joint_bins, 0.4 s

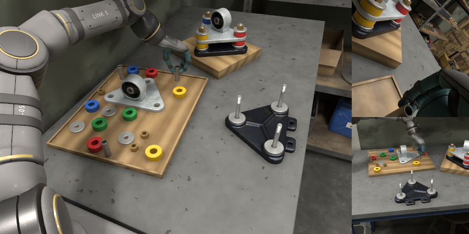R joints -47 64 -64 63 22 61 63, 624 55 85, 0 0 -100, 50 -87 0, 9, tips 13 27 104, 21 49 106, 6 49 105. Torso joints 530. Base. Camera 12 -246 516, 66 34 -67, 41 -91 -6

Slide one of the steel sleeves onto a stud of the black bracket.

127 95 113 182 127 99 86 0 129 130 128 128 127 128 127 128 127 128 128 128 128
